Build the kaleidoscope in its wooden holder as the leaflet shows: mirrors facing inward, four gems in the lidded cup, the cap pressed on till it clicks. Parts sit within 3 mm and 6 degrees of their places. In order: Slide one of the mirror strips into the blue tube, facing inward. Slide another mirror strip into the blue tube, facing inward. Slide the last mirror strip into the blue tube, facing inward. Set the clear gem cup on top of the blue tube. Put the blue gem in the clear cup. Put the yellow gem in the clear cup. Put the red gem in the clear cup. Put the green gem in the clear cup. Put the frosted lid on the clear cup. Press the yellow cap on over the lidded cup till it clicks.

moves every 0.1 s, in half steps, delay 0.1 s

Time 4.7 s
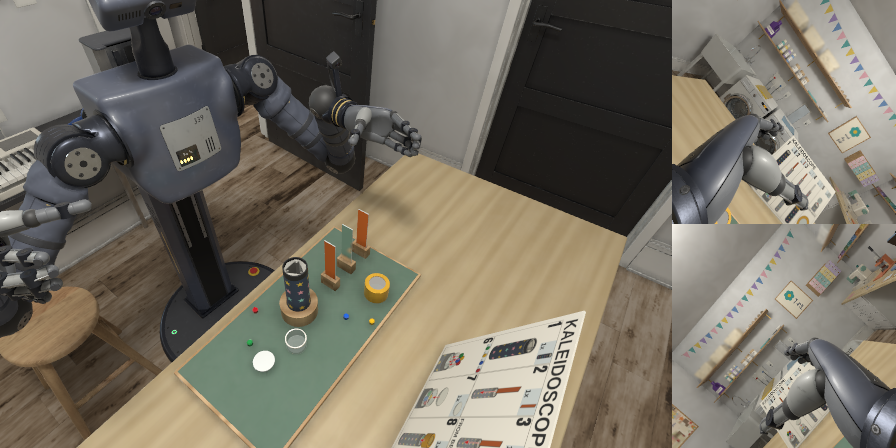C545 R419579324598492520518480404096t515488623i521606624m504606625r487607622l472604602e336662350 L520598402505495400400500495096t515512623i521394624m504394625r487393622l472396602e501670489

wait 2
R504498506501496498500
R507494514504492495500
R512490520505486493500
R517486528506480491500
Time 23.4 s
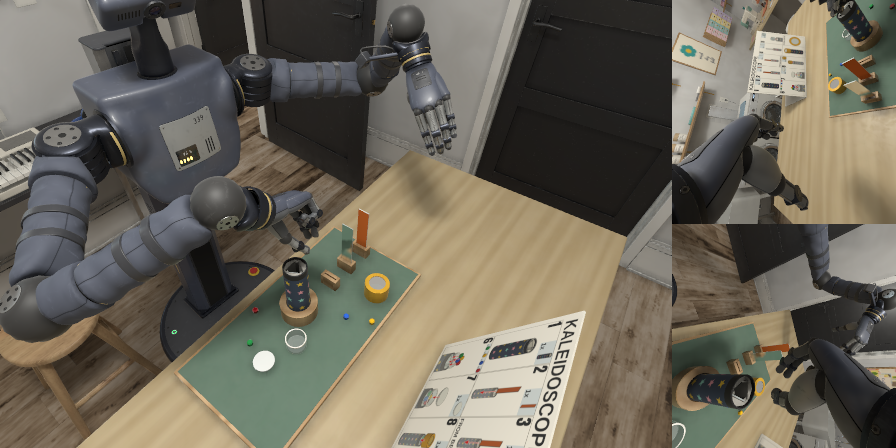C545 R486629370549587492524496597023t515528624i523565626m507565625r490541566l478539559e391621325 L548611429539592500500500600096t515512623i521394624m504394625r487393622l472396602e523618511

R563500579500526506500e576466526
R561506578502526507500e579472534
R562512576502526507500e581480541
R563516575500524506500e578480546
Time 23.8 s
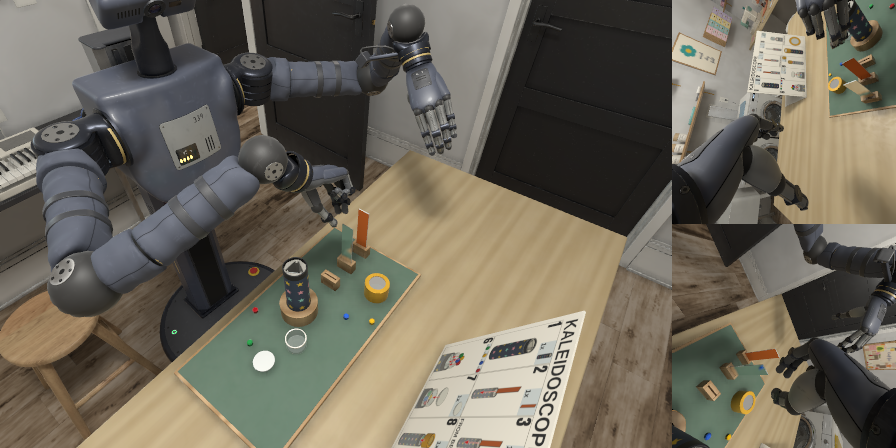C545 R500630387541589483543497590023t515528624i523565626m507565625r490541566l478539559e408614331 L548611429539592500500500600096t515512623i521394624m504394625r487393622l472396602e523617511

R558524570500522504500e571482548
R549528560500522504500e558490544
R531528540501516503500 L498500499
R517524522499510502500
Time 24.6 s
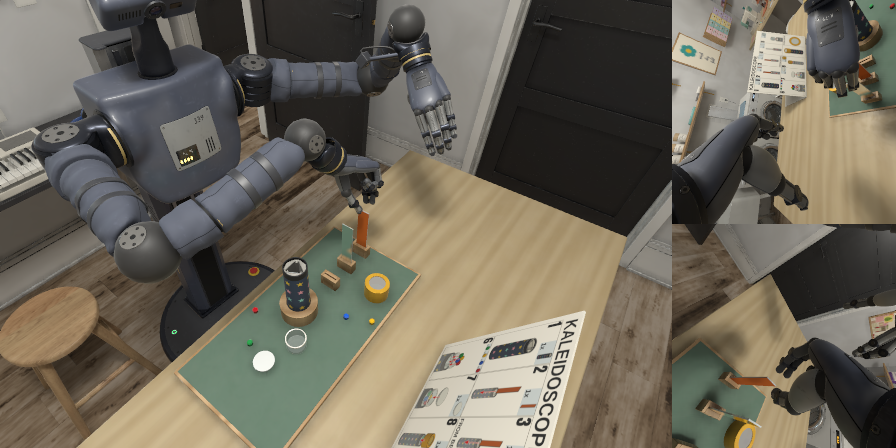C545 R513639404533591475561500580023t515528624i523565626m507565625r490541566l478539559e426612344 L548611429539592500500500600096t515512623i521394624m504394625r487393622l472396602e523618511

hold
hold
R500514500
R500528500
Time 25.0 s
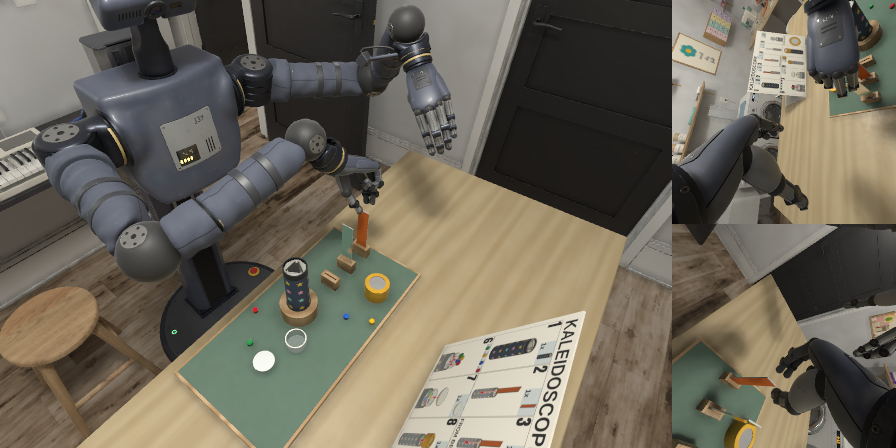C545 R513639404533591475560500580023t515528624i523565626m507565625r490541566l478539559e427612344 L548611429539592500500500600096t515512623i521394624m504394625r487393622l472396602e523618511

R500532500
R500526500
R500514500
hold
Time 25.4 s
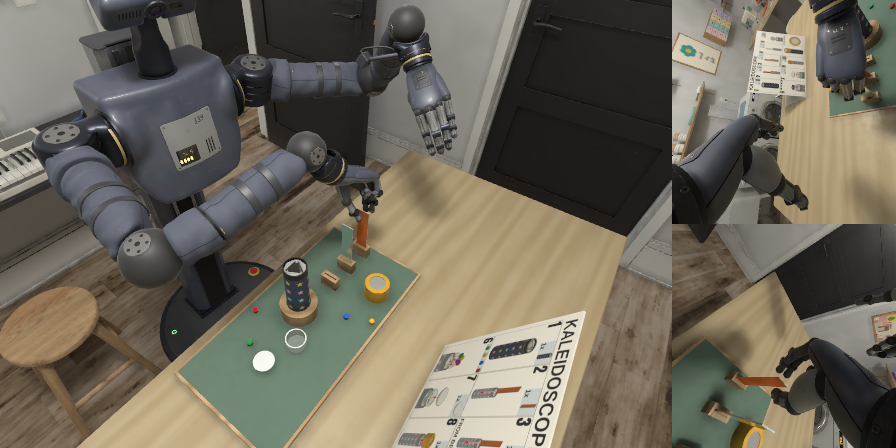C545 R513645404532591475560500580023t515528624i523565626m507565625r490541566l478539559e426615344 L548611429539592500500500600096t515512623i521394624m504394625r487393622l472396602e523618511

hold
Rt500504500i500494500m500495500
hold
Rt500504500i500494500
Rt500504500i500494499m500495500
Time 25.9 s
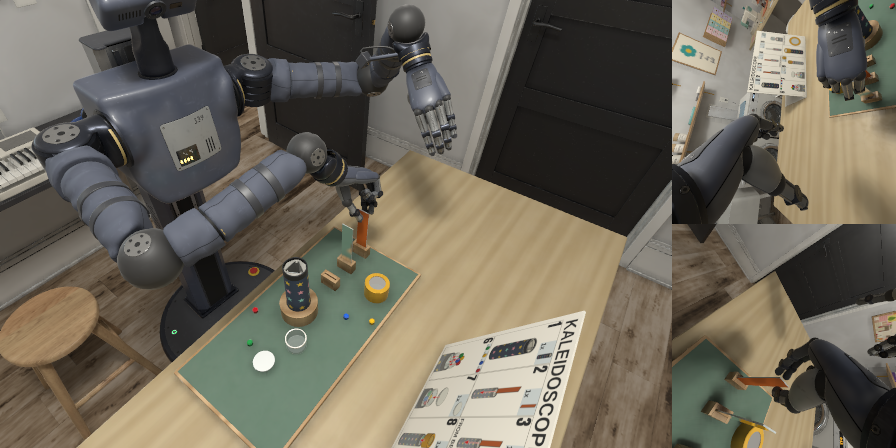C545 R513645404532591475560500580015t515531624i523561626m507561625r490541566l478539559e426616344 L548611429539592500500500600096t515512623i521394624m504394625r487393622l472396602e523618511

Rt500504500i500494500m500495500
Rt500504500i500494500m500495500
Rt500504500i500495500m500495500
Rt500504500i500495499m500495500
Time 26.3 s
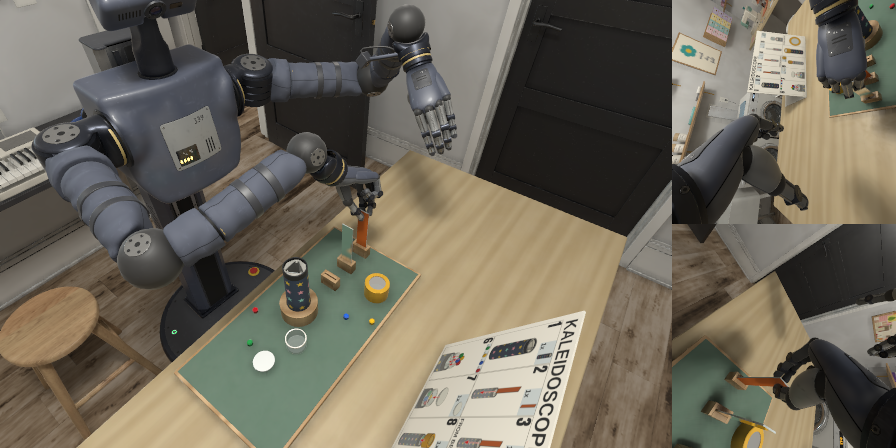C545 R513645404532591475560500580005t515535624i524554626m507556625r490541566l478539559e426616344 L548611429539592500500500600096t515512623i521394624m504394625r487393622l472396602e523618511

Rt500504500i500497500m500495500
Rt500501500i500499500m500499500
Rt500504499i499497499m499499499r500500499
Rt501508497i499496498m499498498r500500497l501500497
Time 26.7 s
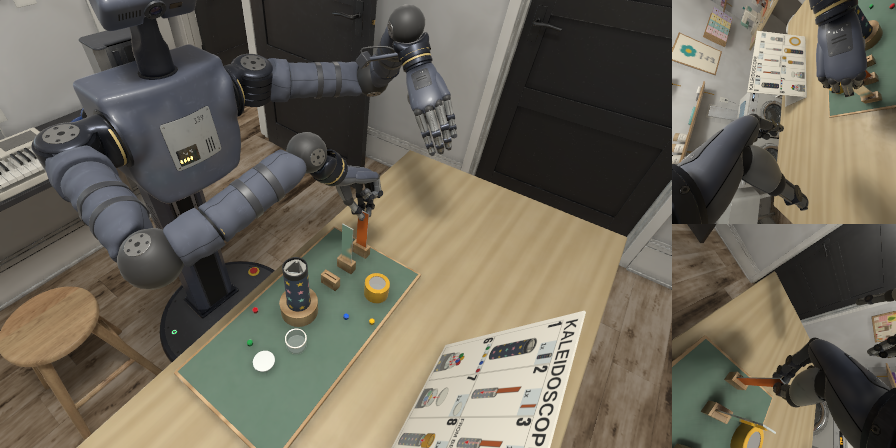C545 R513645404532591475560500580000t515537625i524552626m507552626r490541566l478539559e426616344 L548611429539592500500500600096t515512623i521394624m504394625r487393622l472396602e523618511

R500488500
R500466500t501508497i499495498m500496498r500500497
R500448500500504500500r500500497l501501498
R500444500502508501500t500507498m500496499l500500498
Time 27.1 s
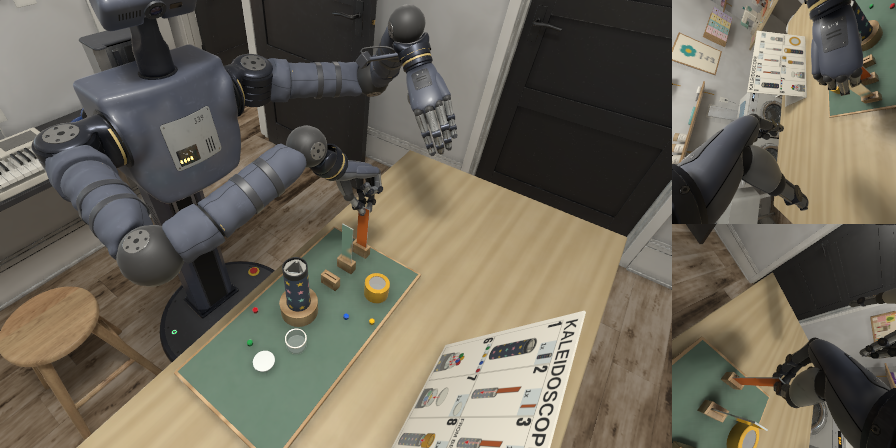C545 R513640404532591475561500579000t515538624i524551625m506552625r490540563l479539556e426614344 L548611429539592500500500600096t515512623i521394624m504394625r487393622l472396602e523618511

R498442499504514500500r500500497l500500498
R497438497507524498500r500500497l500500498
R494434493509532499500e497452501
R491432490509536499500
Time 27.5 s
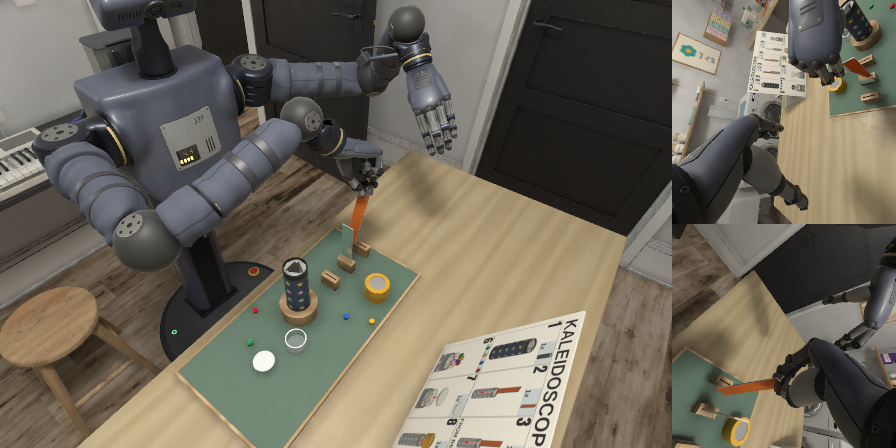C545 R513627403529592475572496570000t515538624i524551625m506551625r490540559l479539554e427607345 L548611429539592500500500600096t515512623i521394624m504394625r487393622l472396602e523618511

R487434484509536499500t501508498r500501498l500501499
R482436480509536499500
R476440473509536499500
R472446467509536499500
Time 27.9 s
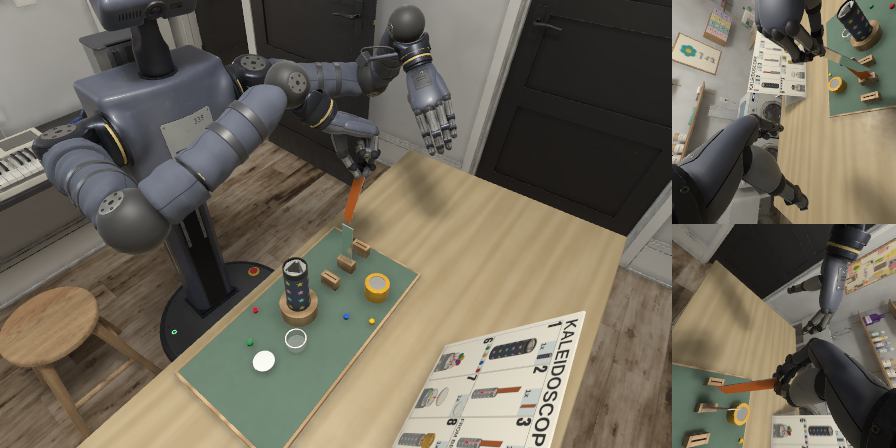C545 R509613399522594474588492547000t515538624i524551625m506552625r490541557l479540552e426596345 L548611429539592500500500600096t515512623i521394624m504394625r487393622l472396602e523618511

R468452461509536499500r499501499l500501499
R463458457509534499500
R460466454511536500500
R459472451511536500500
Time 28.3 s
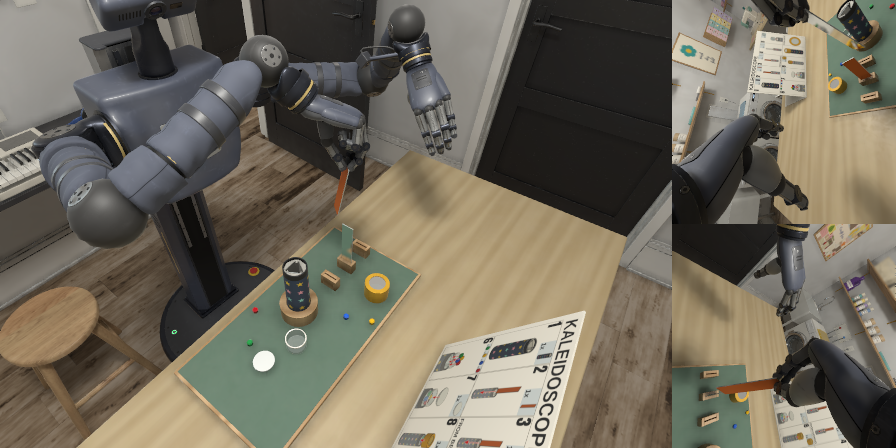C545 R502603390516596476597488520000t515538624i524551625m506552625r490542557l478541552e421590342 L548611429539592500500500600096t515512623i521394624m504394625r487393622l472396602e523618511

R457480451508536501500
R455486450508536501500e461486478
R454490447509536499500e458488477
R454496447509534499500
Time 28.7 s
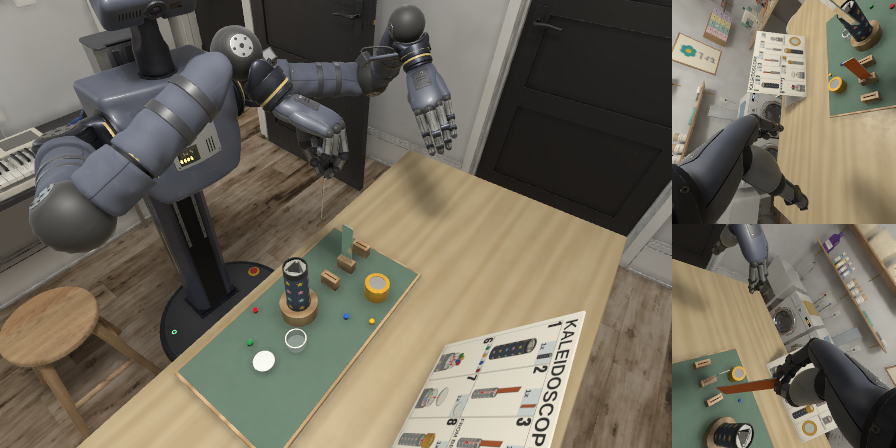C545 R492599379510597480599488491000t515538624i524551625m506552625r490542557l478541551e413587338 L548611429539592500500500600096t515512623i521394624m504394625r487393622l472396602e523618511

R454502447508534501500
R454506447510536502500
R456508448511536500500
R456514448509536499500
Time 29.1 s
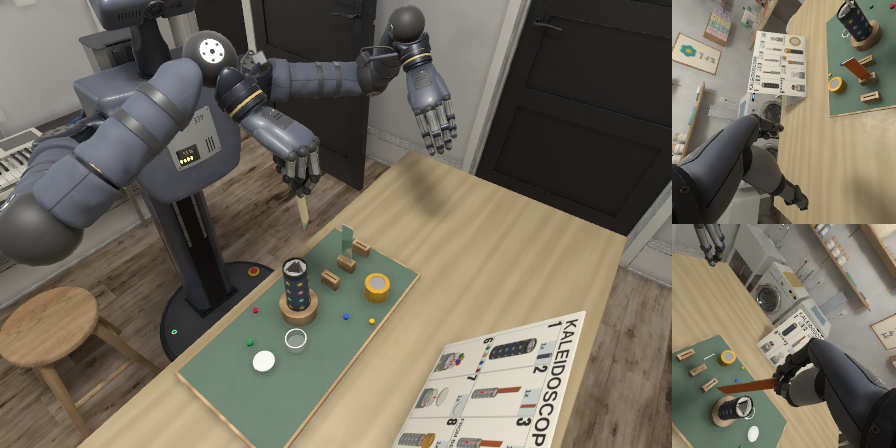C545 R482599368506599486593489464000t515538624i524551625m506552625r490542557l478541551e404587333 L548611429539592500500500600096t515512623i521394624m504394625r487393622l472396602e523618511

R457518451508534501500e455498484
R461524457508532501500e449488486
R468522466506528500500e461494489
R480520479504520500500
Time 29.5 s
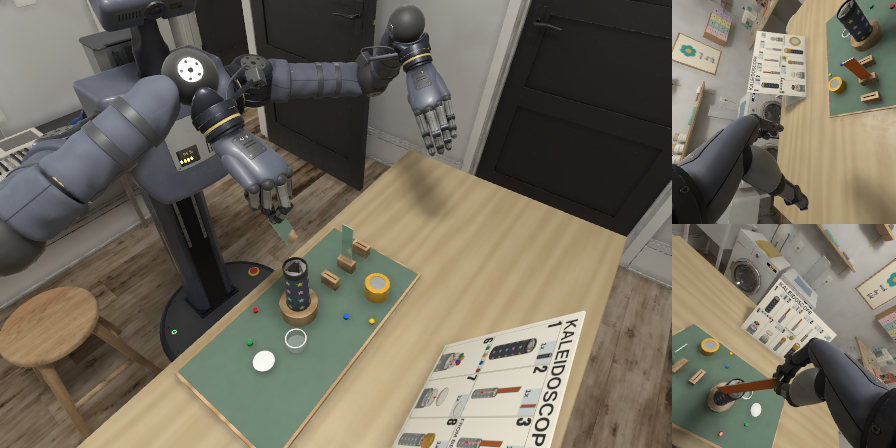C545 R473604357503600491580492441000t515538624i524551625m506552625r490542557l478541551e394587329 L548611428539592500500500600096t515512623i521394624m504394625r487393622l472396602e523618511

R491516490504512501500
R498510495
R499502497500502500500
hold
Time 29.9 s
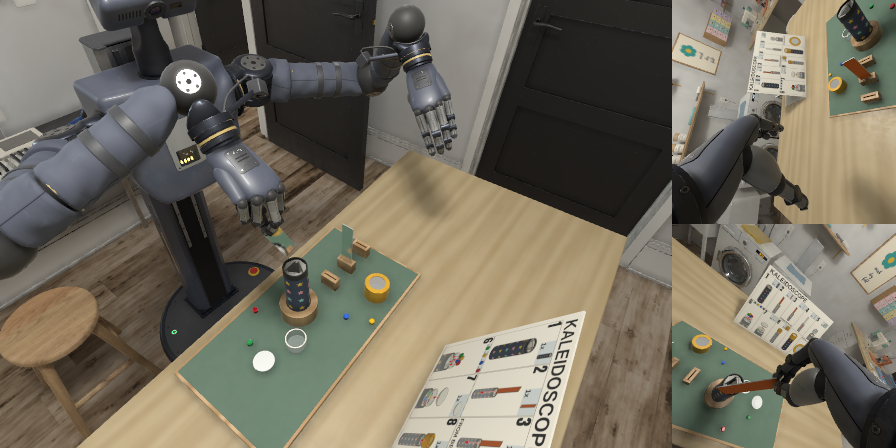C545 R471607355502600493575494435000t515538624i524551625m506552625r490542557l478541551e391588327 L548611429539592500500500600096t515512623i521394624m504394625r487393622l472396602e523618511

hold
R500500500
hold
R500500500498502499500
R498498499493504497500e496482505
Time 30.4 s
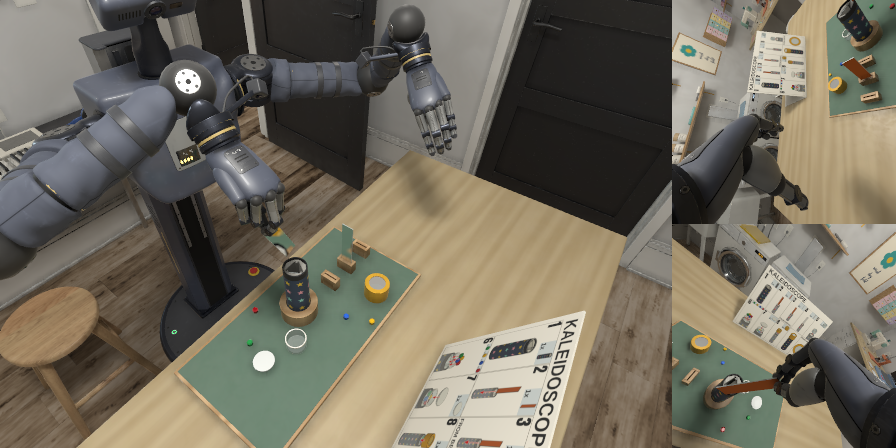C545 R471607355503600493575493434000t515538624i524551625m506552625r490542557l478541551e391588327 L548611429539592500500500600096t515512623i521394624m504394625r487393622l472396602e523618511

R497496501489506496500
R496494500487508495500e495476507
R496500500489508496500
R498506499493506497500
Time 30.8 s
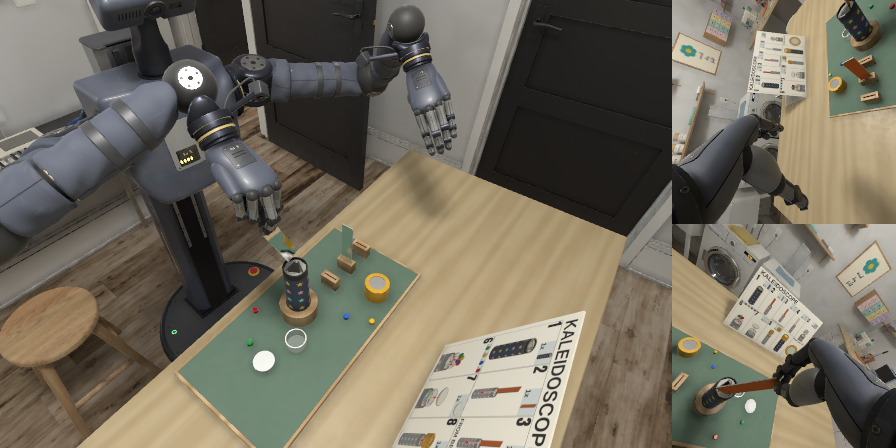C545 R470606355506599484571485432000t515538624i524551625m506552625r490542557l478541551e390584328 L548611429539592500500500600096t515512623i521394624m504394625r487393622l472396602e523618511

R498514499496502499500
R500518500
R497514501e496500499
R491506505e491490501
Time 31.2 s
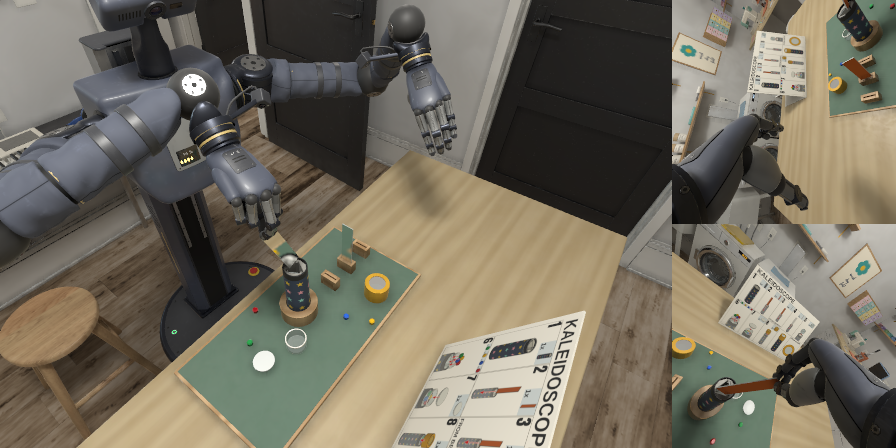C545 R470609354506598482570483431000t515538624i524551625m506552625r490542557l478541551e390585328 L548611429539592500500500600096t515512623i521394624m504394625r487393622l472396602e523618511

R493500508496500505500e497476507
R501496509489500511500e510460519
R513494516481496514500e523448529
R523494524478490517500e536452534
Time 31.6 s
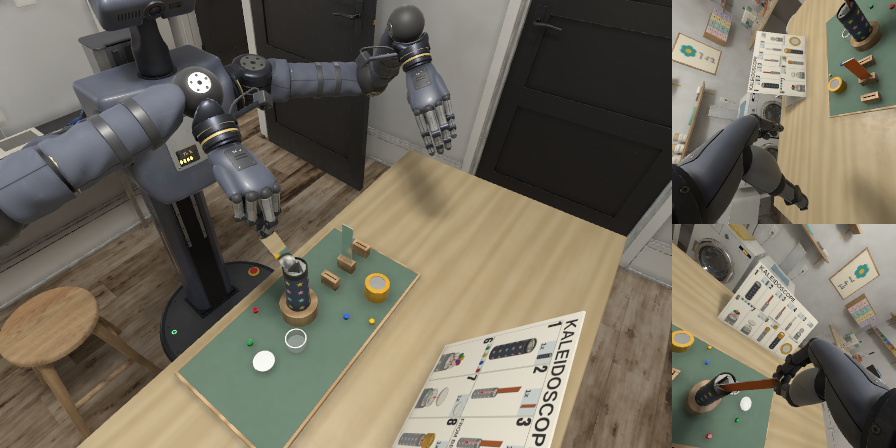C545 R469609356501597476571482432000t515538624i524551625m506552625r490542557l478541551e390579330 L548611428539592500500500600096t515512623i521394624m504394625r487393622l472396602e523618511

R525498529476490518500e545458537
R524504531476494516500e547456544
R524508527480498513500e545452550
R523510524484504513500e544456552
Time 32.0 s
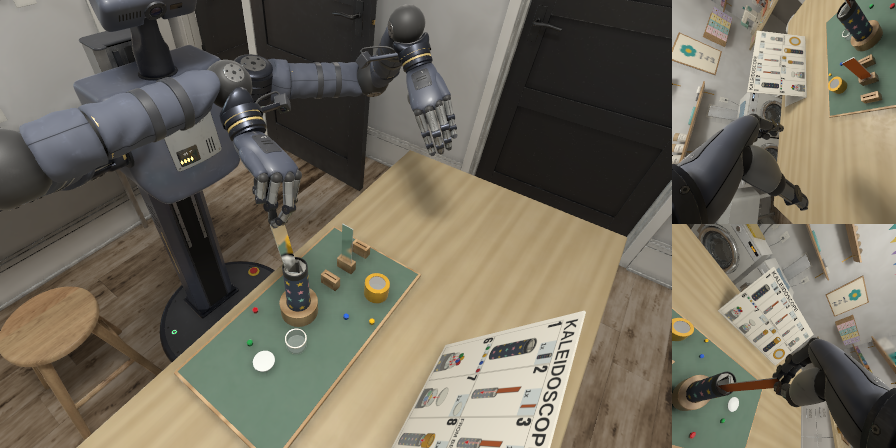C545 R474609362491591459577481440000t515538624i524551625m506552625r490542557l478541551e399569339 L548611429539592500500500600096t515512623i521394624m504394625r487393622l472396602e523618511

R517508516490506509500t502508498r500501500e533470541
R508504507e513486520
Re502496505
R496500499500500500500
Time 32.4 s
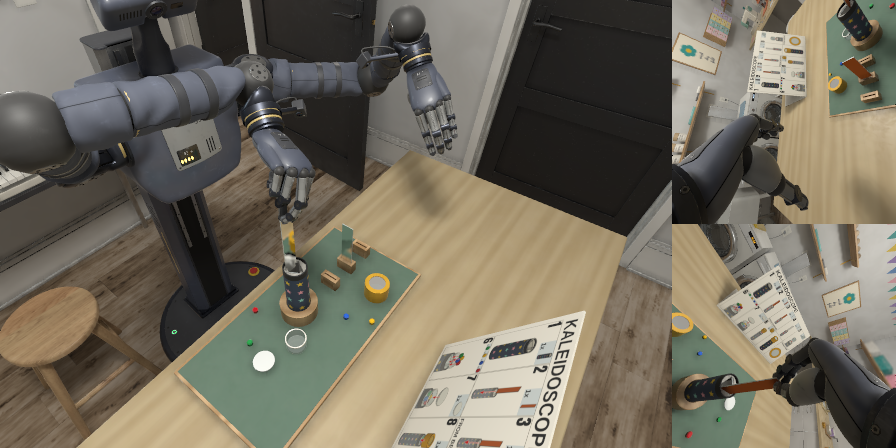C545 R477610364485587454577481439000t515539625i524551625m506552625r490543557l478541551e406562347 L548611429539592500500500600096t515512623i521394624m504394625r487393622l472396602e523618511

hold
R500512500
R502534501e504496506
R500556500e508498507
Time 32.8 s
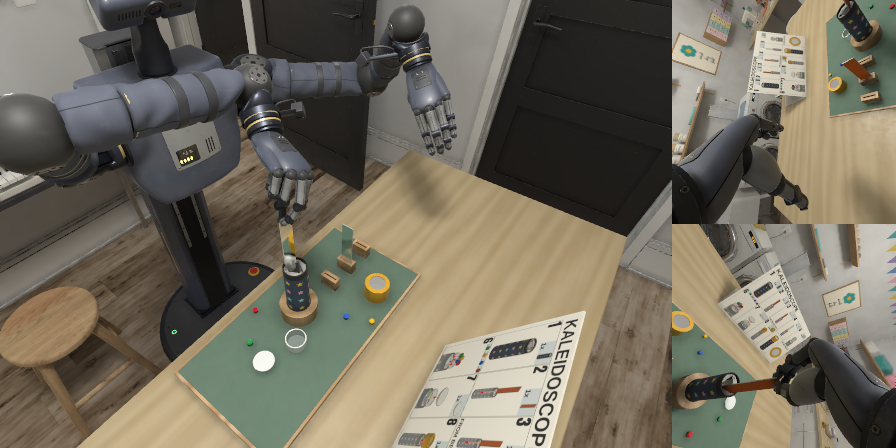C545 R477612364485587454577481439000t516539625i524551625m506552625r490543557l478541551e406562347 L548611429539592500500500600096t515512623i521394624m504394625r487393622l472396602e523618511

R500566500e517514500
R500572500e522526494
R500572500e524530493
R500564500e522528494
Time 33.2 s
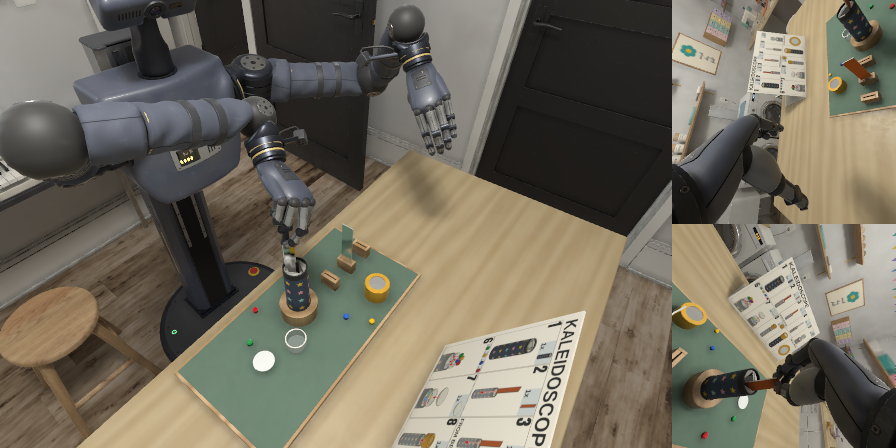C545 R477627364485587453577481439000t516539625i524551625m506552625r490543557l478541551e409565348 L548611429539592500500500600096t515512623i521394624m504394625r487393622l472396602e523618511

R500550500e518522498
R499532502
R499512502
R498502499
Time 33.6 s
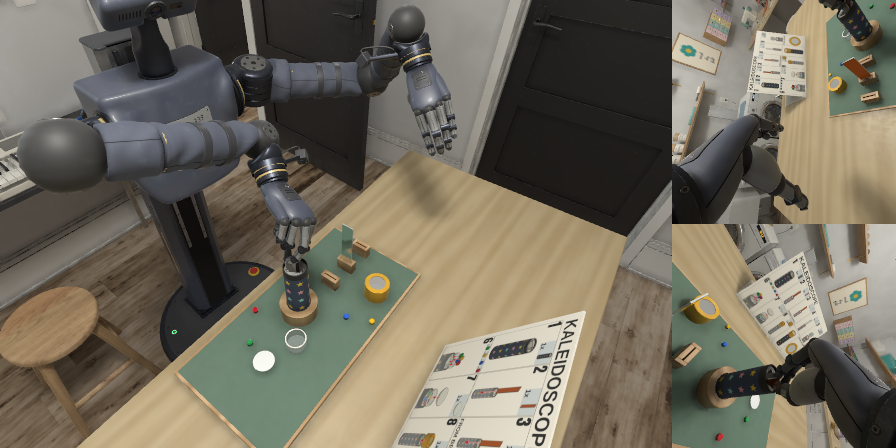C545 R477637364485587454577481439000t516539625i524551625m506552625r490543557l478541551e413570347 L548611429539592500500500600096t515512623i521394624m504394625r487393622l472396602e523618511

hold
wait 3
Li501500500r500508501l500501501
Li502500500m501500500r500538496l502520507
Lm502500500r502563471l505552499
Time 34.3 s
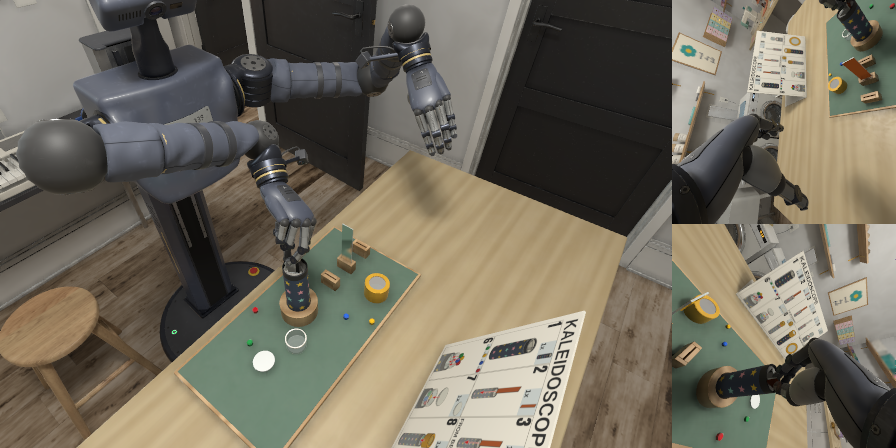C545 R477637364485587454577481439000t516539625i524551625m506552625r490543557l478541551e413570347 L548611429539592500500500600096t515512623i521394624m504394625r487395622l472396602e523618511

Li502500500r502555450l507563471
Lr503528451l505543452
hold
Ll500500484
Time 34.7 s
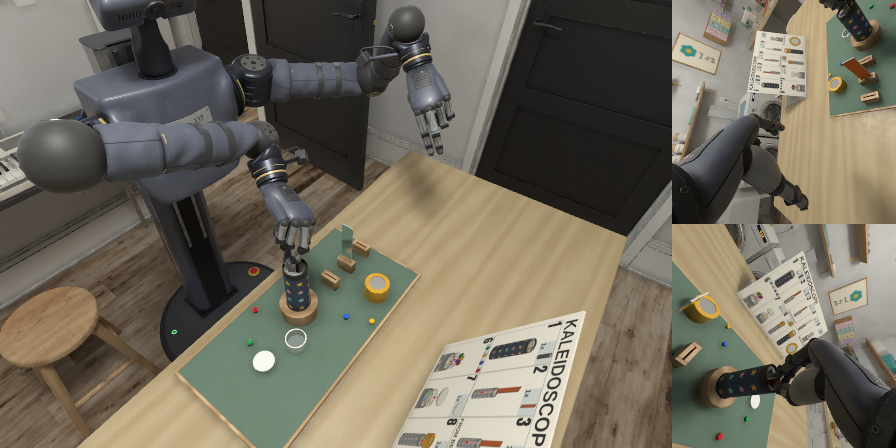C545 R477637364485587454577481439000t516539625i524551625m506552625r490543557l478541551e413570347 L548611429539592500500500600096t515512623i524395624m506394625r490460577l479462579e523618511

Lr500500497l501500498
Rt501504499i499497499m500498499 L490504494500504500500t500492501i500511501m500508500r500500498l501500497
Rt499500500i500499500m500499500 L472512478500510500500t500488501i500515501m500512500
Rt500498500i500502500m500502500 L455518463500518500500t500488501i500513500m500512500l500499497
